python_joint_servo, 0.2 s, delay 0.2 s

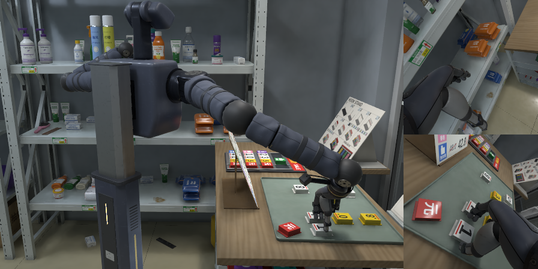R joints 100 125 -124 59 136 -76 -114, 69 -698 43, 0 0 -100, 83 56 0, 56, tips 15 11 124, 23 82 126, 6 82 125, -10 40 66, -21 39 60. L joints 25 81 8 138 81 -94 47, 384 325 329, 0 0 -100, -100 0 0, 96, tips 15 12 123, 21 -106 124, 4 -106 125, -12 -107 122, -28 -104 102. Torso joints 729. Base. Camera -928 -967 571, 79 56 -26, 58 -81 0
right.servo_j([1.745, 2.189, -2.169, 1.034, 2.380, -1.330, -1.988])
right.gripper.move(0.056)
right.move_thumb(0.015, 0.011, 0.124)
right.move_index(0.023, 0.082, 0.126)
right.move_middle(0.006, 0.082, 0.125)
right.move_ring(-0.010, 0.040, 0.066)
right.move_little(-0.021, 0.039, 0.060)
left.servo_j([0.443, 1.413, 0.133, 2.417, 1.414, -1.639, 0.816])
left.gripper.move(0.096)
left.move_thumb(0.015, 0.012, 0.123)
left.move_index(0.021, -0.106, 0.124)
left.move_middle(0.004, -0.106, 0.125)
left.move_ring(-0.012, -0.107, 0.122)
left.move_little(-0.028, -0.104, 0.102)
torso.move(0.729)
base.move(0.000, 0.000, 0.000)

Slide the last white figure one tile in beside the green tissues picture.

right.servo_j([1.797, 2.180, -2.225, 1.004, 2.375, -1.318, -2.007])
right.move_thumb(0.014, 0.011, 0.124)
right.move_index(0.023, 0.083, 0.126)
right.move_middle(0.006, 0.083, 0.125)
left.servo_j([0.432, 1.406, 0.146, 2.417, 1.412, -1.645, 0.812])
